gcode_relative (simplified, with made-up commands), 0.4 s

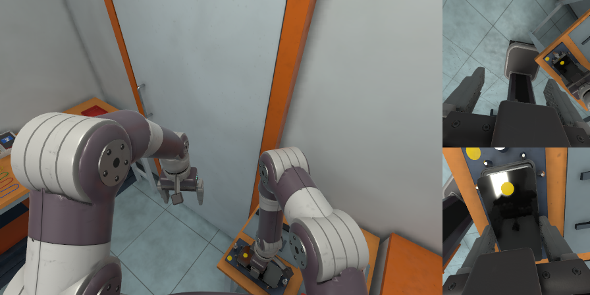R 306 -122 47, 0 0 -100, 84 -55 1, 69. L 390 138 326, 0 0 -100, 0 -100 0, 94. Base. Camera 24 5 900, 72 4 -69, 5 -100 0

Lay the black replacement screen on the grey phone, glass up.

T1 G91 G1 X4.4 Y3.5 Z-3.4 A0.0 B0.0 C0.0 S62.0
